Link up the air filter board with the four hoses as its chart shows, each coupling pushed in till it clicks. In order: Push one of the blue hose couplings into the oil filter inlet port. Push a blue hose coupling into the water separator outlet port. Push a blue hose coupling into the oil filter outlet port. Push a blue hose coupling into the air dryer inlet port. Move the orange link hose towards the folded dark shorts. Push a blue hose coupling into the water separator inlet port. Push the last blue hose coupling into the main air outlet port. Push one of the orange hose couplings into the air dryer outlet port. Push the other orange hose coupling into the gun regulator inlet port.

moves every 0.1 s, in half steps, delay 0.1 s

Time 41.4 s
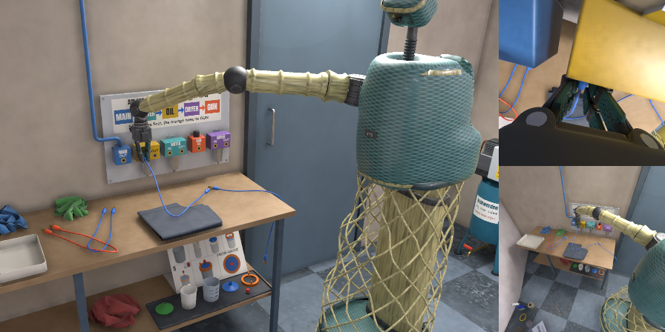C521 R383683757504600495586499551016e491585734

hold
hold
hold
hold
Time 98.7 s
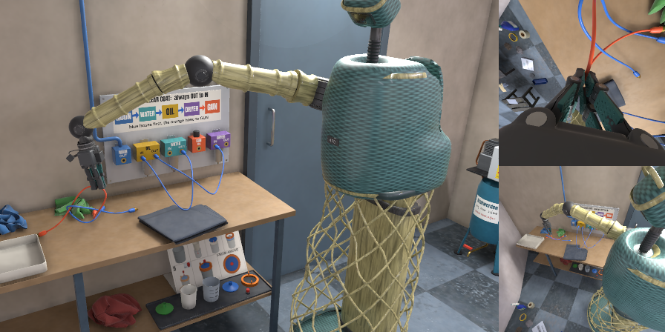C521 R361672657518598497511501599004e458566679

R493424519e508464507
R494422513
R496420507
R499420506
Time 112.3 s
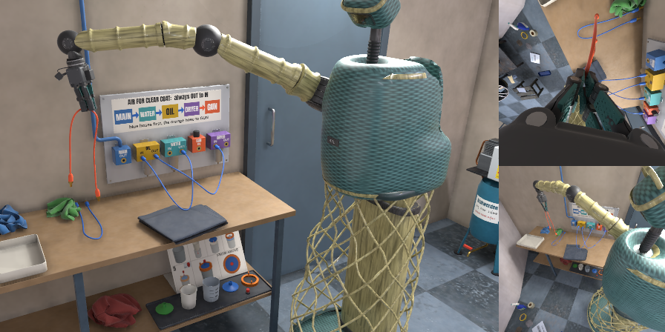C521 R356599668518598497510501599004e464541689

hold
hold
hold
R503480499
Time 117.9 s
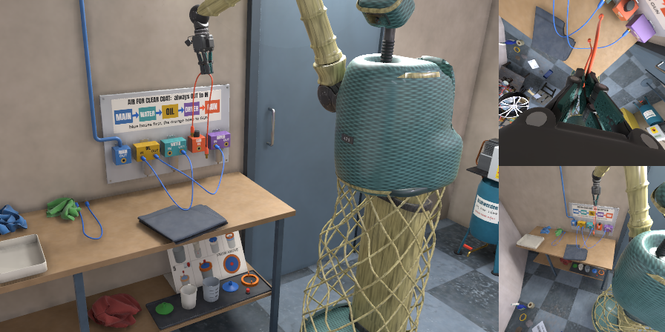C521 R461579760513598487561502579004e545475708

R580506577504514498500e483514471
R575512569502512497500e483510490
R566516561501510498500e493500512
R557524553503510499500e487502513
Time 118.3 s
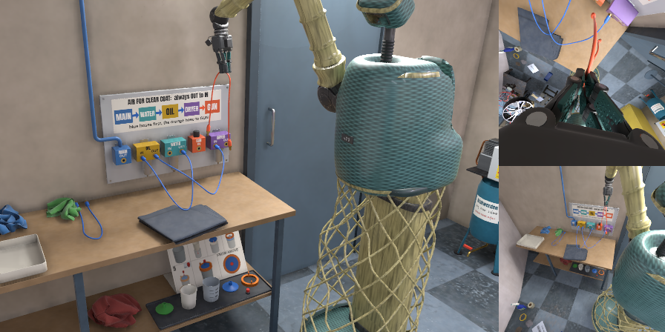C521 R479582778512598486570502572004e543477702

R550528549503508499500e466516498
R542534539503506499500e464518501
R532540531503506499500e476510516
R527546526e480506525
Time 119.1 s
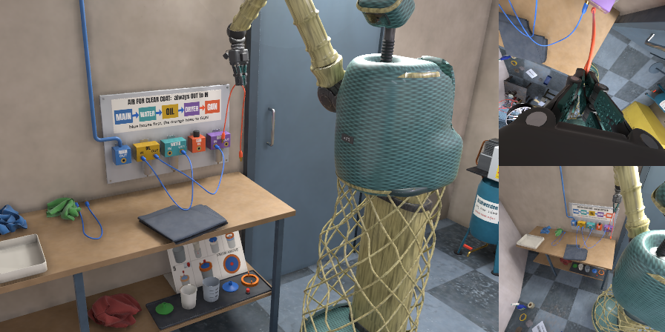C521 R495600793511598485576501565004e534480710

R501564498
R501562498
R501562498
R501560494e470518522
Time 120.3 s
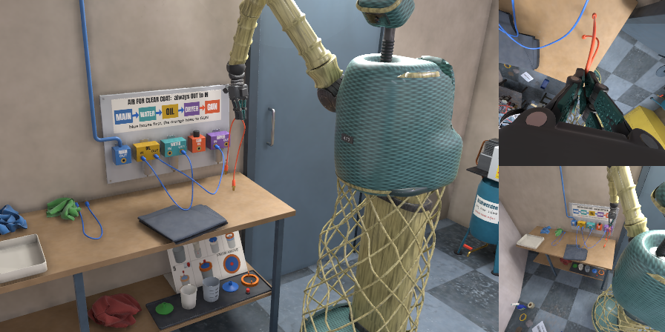C521 R495639784511598485576501565004e518489723

R503542434500504500500e488510481
R501542426499504502500e487510478
R501544421499504502500e489510479
R503546415499506502500e490510482
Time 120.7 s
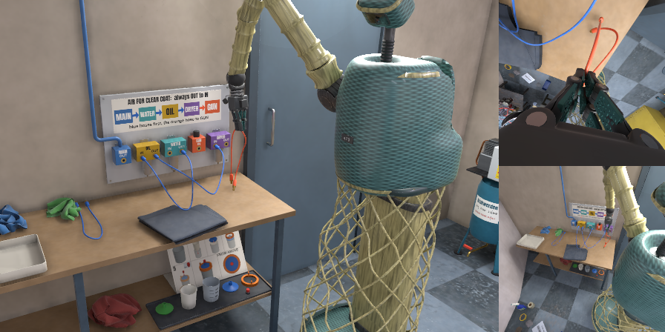C521 R495649770511598486578500563004e515491719

R501548409499508502500e489510484
R501552407500508500500e484514488
R501556407500508500500e479518496
R501562409499510502500e475520522
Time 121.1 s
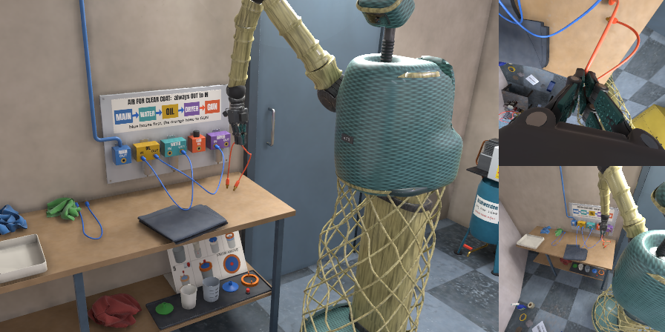C521 R496660751510598486581500559004e512494714

R499566413499510502500e468526541
R502572417497510501500e459538552
R501576421497512501500
R501572433497510501500
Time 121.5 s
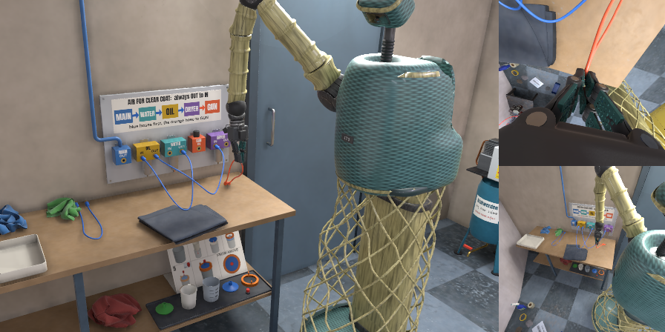C521 R496672734509599485584500554004e504501719

R499568443499510502500
R500566453499510502500
R501564461499508502500
R500562465497506501500e465590631
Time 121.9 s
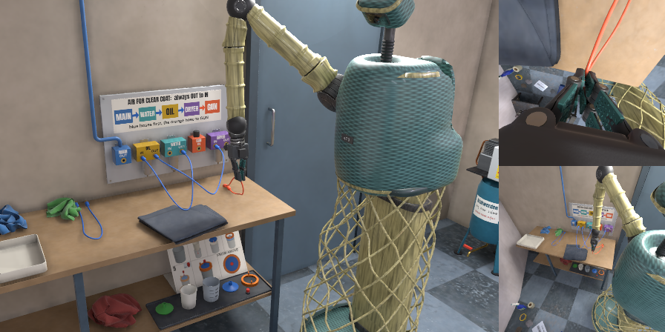C521 R496688720508598485588500547004e493514738

R500566465497508501500e464600602
R500574462499508502500
R499576464501508503500
R501572472499508502500
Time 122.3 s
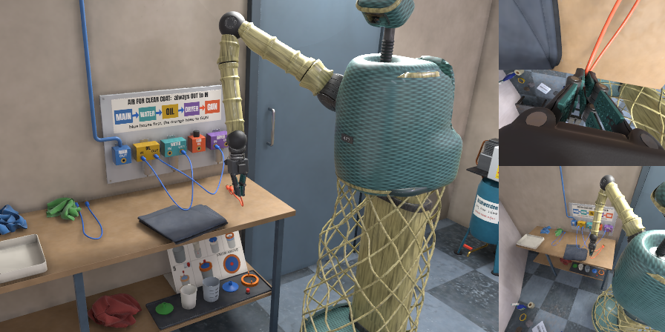C521 R496705711507598484591500541004e484536760

R501566479497506501500
R503560483497506501500
R502552485
R502544489500504500500
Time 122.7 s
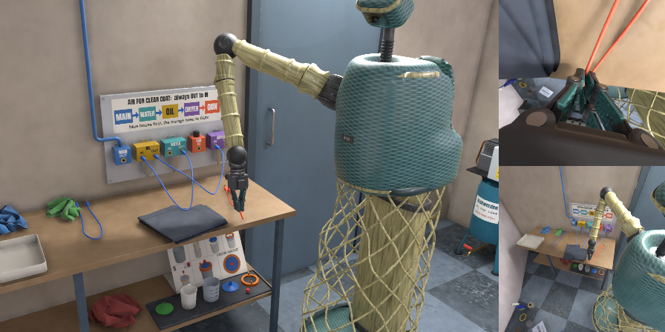C521 R496720705506598483593501537004e478558770

R501536494
R502528497
R501520498
R501512498
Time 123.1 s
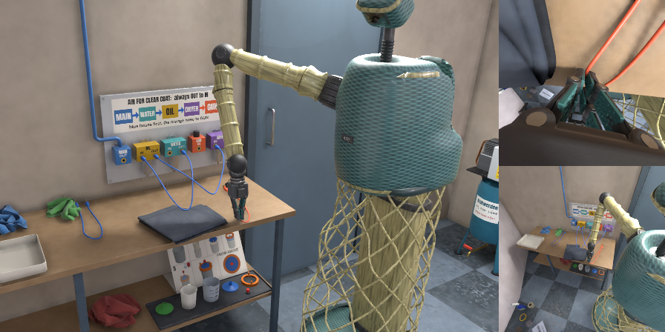C521 R496728704506598483594500535004e476567771

R502506497
hold
hold
R502500501500502500500
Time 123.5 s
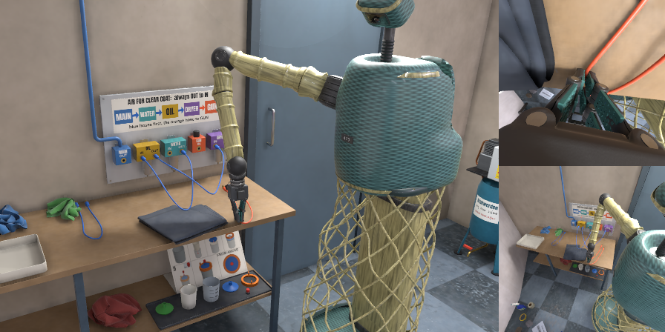C521 R496730703506598483594500535004e476570771

hold
hold
hold
hold
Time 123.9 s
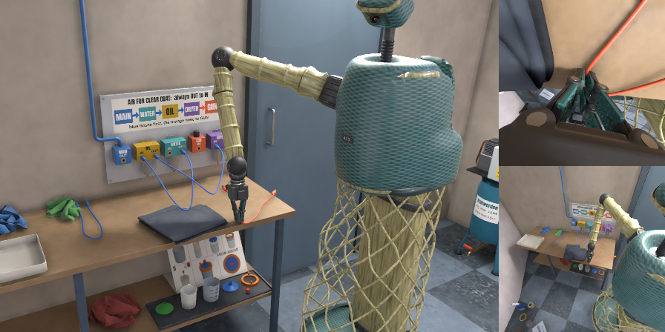C521 R497730703506598483594500534004e476570771

hold
R502500501
hold
hold
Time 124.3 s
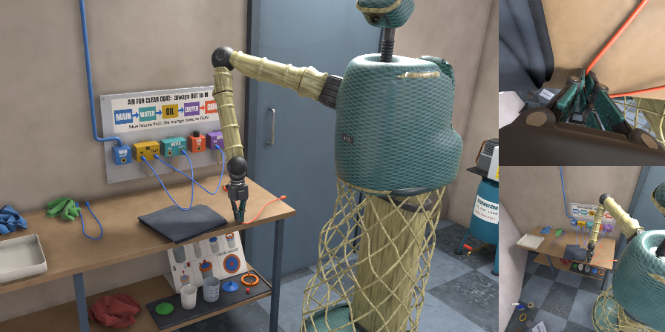C521 R497730703506598483594500534004e476570771

hold
R501500498502500501521
hold
R500500500500500500500
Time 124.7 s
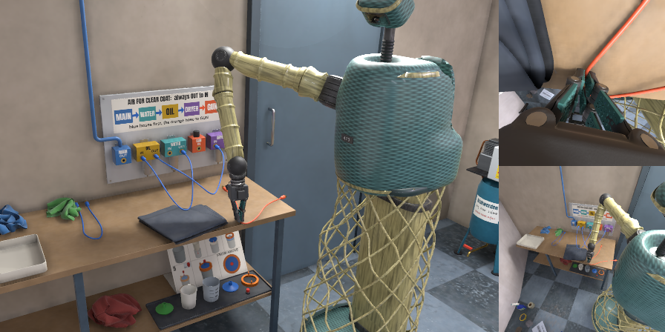C521 R497730704506598483594501534008e476570772

hold
hold
R501490498
R502474501
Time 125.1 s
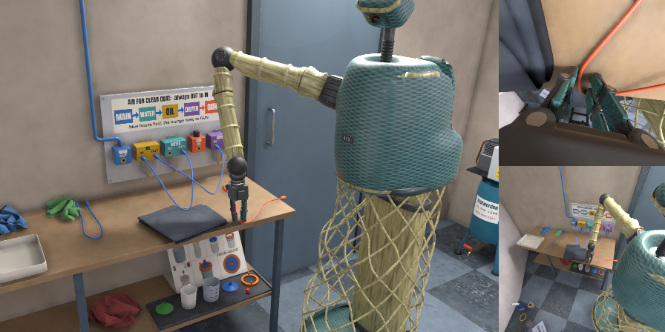C521 R497730704506598483594501534026e476570771

R500454507
R501436517e523430509
R501428533e531412510
R500432547
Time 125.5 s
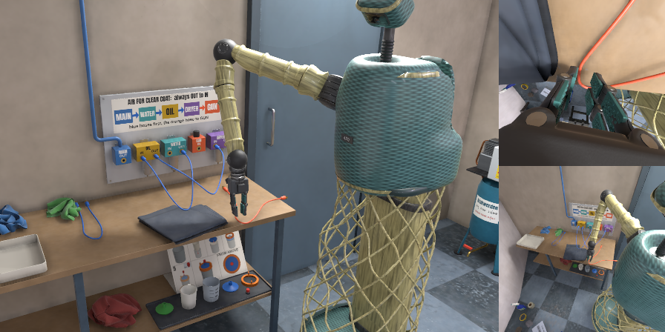C521 R497721706506598483594501534026e479560773

R501448540
R499466528
R499484513
hold
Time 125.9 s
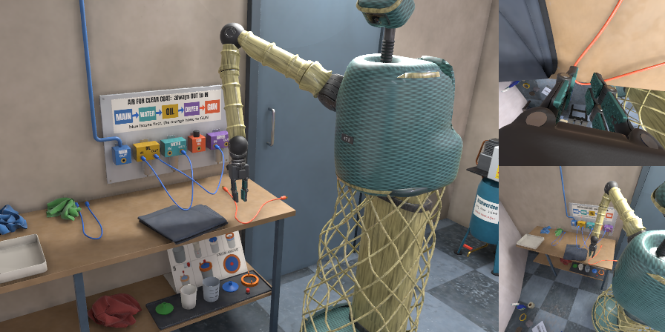C521 R497710714505598482594501534026e485544773

hold
hold
B506500500
B517500500
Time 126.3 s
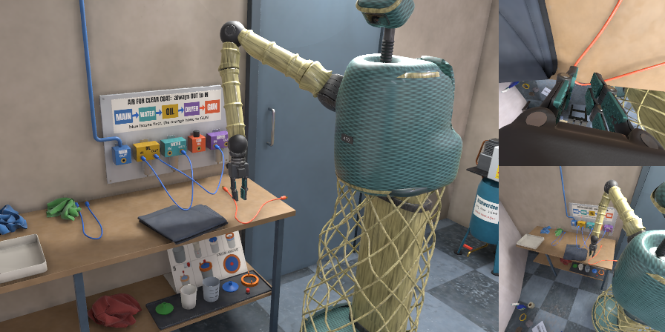C521 R496709715506598483594501534026e485543772

B530500499
R495504497 B541500499
B550500500
B557500500
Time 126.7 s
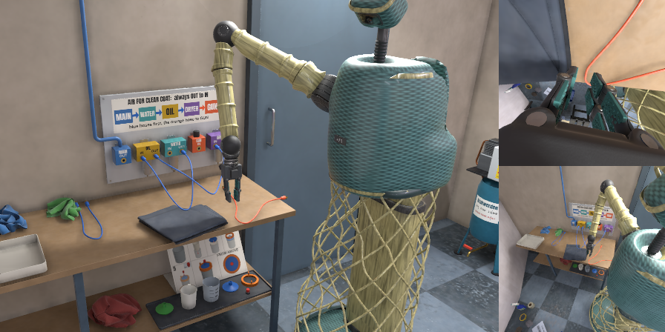C521 R486709709505598483594501534026e475543767

B561500500
B562500500
B561500500
B558500500
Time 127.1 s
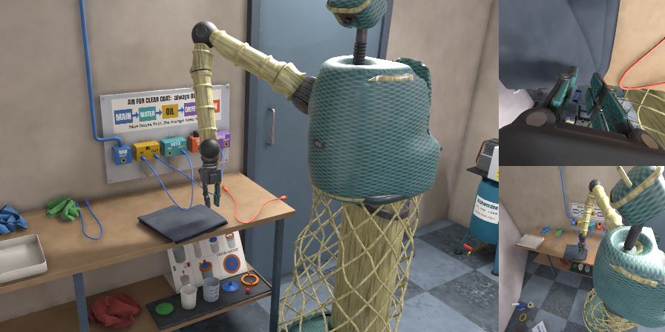C521 R464709695506598483594501534026e453543753

B551500500
B542500500
B531500500
B519500500
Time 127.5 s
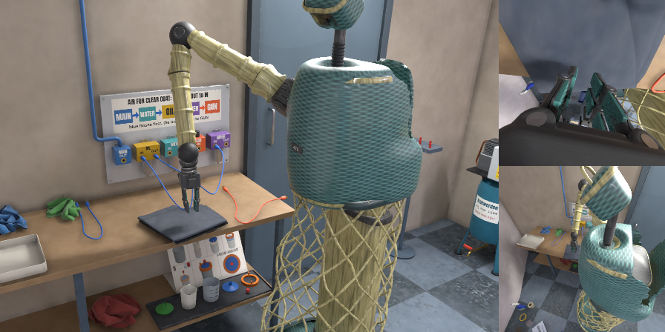C521 R445709683506598483594500534026e435543741

hold
hold
hold
hold
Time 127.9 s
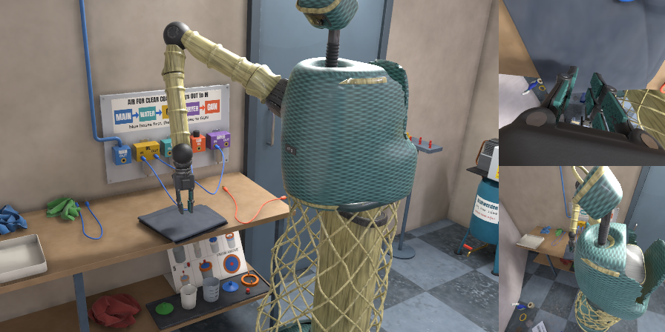C521 R441709681506598483594500534026e430543738

hold
hold
hold
hold
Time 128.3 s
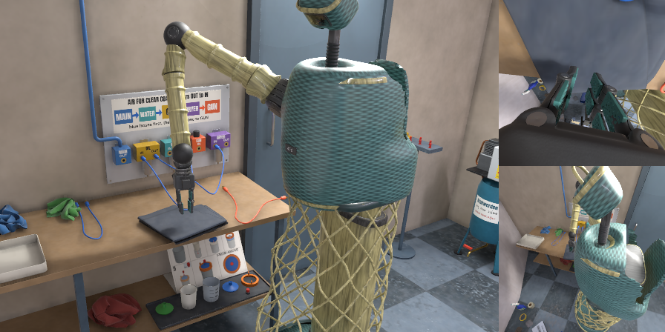C521 R441709681506598483594501534026e430543738

hold
hold
R500488500500500500534
R500470500
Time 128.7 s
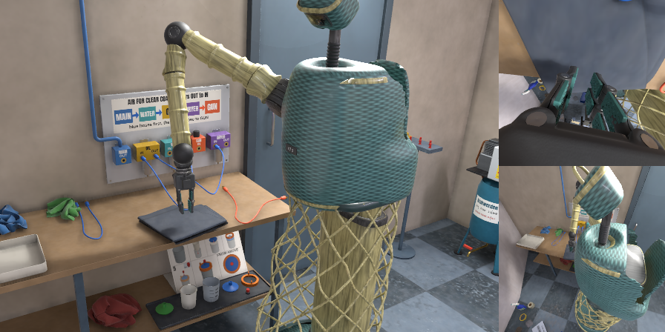C521 R442709681506598483594501534026e431543738

R501446498
R502428497
R500426496e532400416
R499434497e531406399
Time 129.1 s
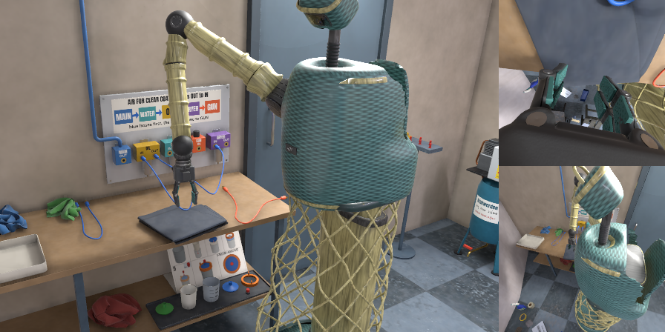C521 R442701681505598483594501534059e435529730

R498440499e530412373
R496440500e533418356
R486442501e538430357
R476444504503498499500e543442376
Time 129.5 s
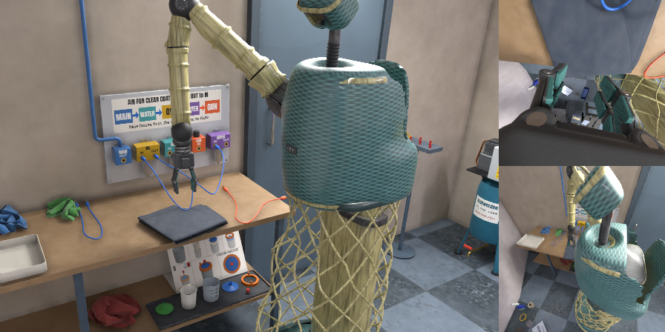C521 R441685681505598483594501534060e443509706

R458452512e535460400
R431466521504498500500e518484405
R406482527506496501500e499508406
R393496526506496501500e484528418
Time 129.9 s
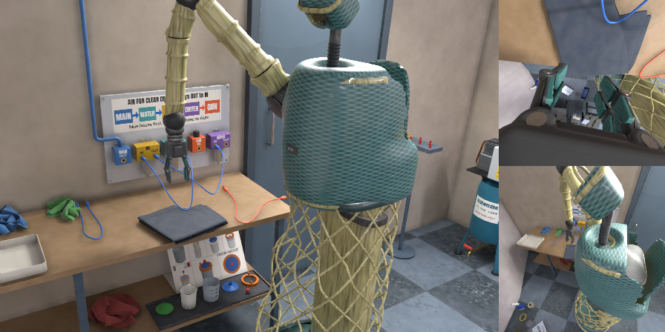C521 R432674684505599485594501535060e450500682

R387500527508496502500e475538433
R385500531507496504500e470542445
R387500532507496504500
R387502532507496504500
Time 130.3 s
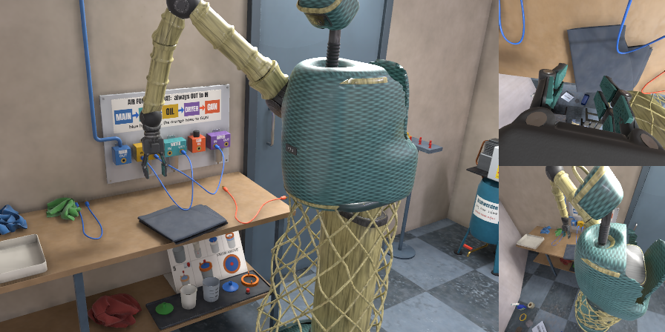C521 R410673688505599489593500538060e446508666

R386502529507496504500
R386502529507496504500
R388500530507496504500
R388500530504496505500
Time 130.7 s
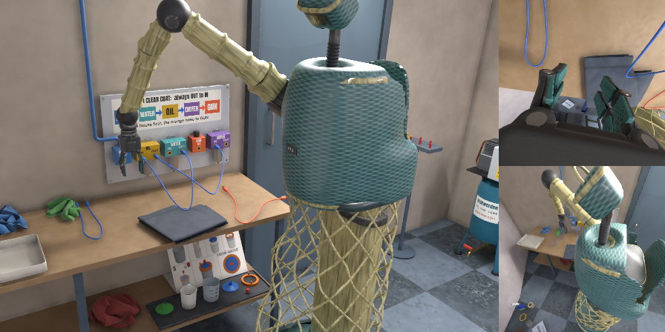C521 R382673695503600495591499541060e438519659

R388502530504496505500
R387502532507496504500
R390504531507496504500e463568503
R395510534506496506500e461570514
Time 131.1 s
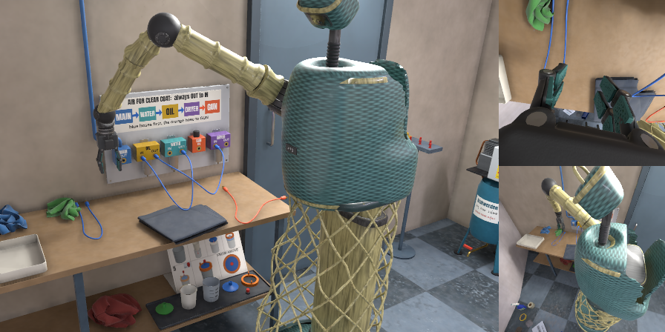C521 R357673701502600499590499544060e430532659

R409526538504496505500
R425544543502498504500
R441566551502500504500
R457584556
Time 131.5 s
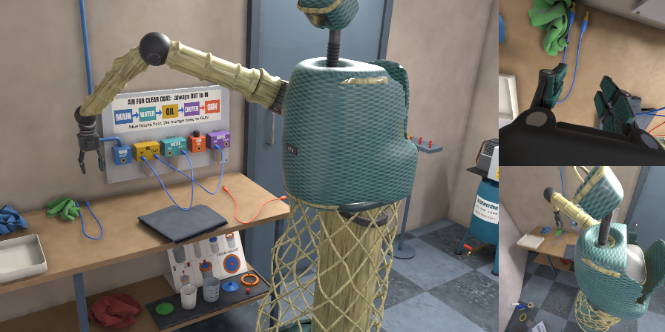C521 R337679709500600502589499546060e421549664

R465596558
R469598558e470598557
R473590556e476596551
R477580549
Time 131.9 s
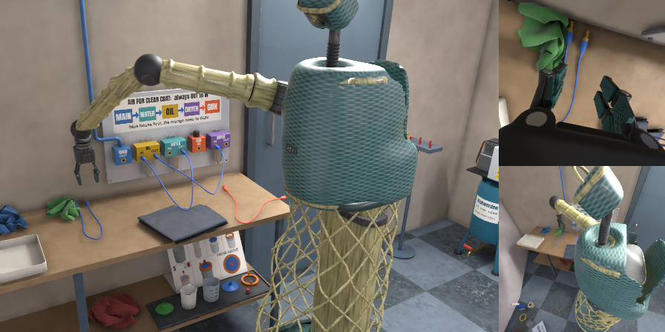C521 R327698721500600503589498546060e413570675

R484560537
R491540527
R494520513
hold
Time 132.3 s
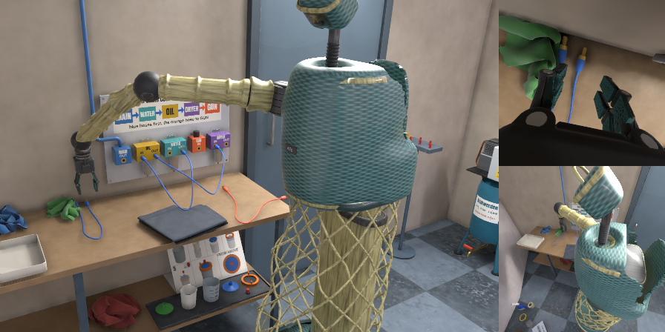C521 R323712729500600503589499546060e410585683

hold
hold
hold
hold
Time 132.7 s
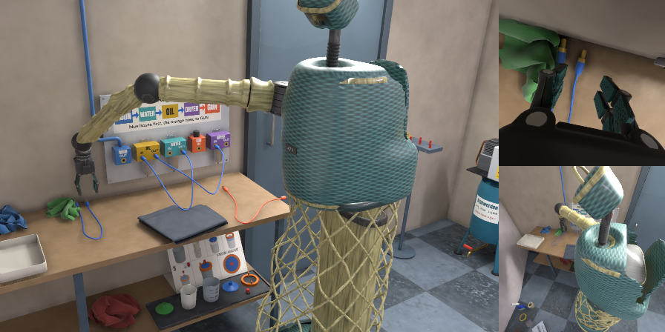C521 R323713729499600503589500546060e410586684

hold
hold
R499506497500500500472
R497520493
R496538491498500499500
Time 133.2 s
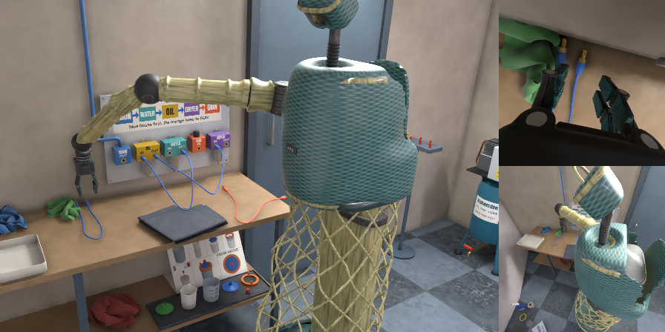C521 R322714729499600502589500546046e410586684

R496548491496502500500
R497548493
R499542497
R501536498
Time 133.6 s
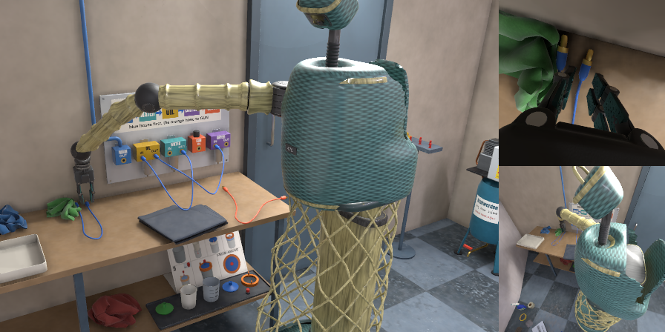C521 R321725727500600501589500545032e410595686

R501530498
R501522498
R501514498
R503506499
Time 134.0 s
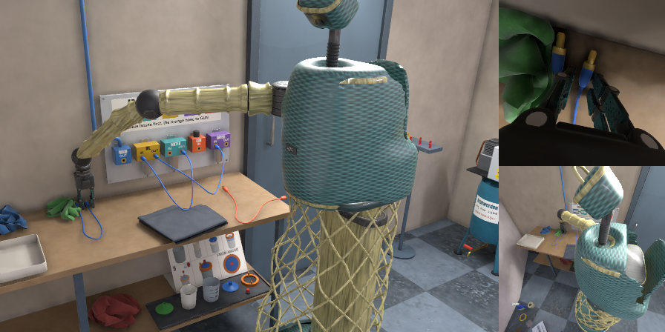C521 R321731727500600501589500545032e410602688

R503502499
hold
hold
R501500498500500500490
R499498497500500500490
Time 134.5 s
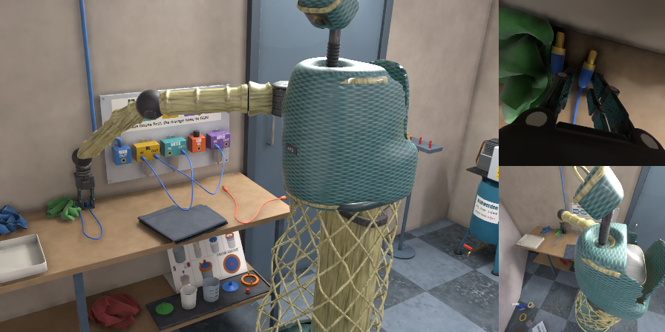C521 R321731727499600500589501545032e410603688

R499498497502500501471
R501496498
R503490495
R507480492
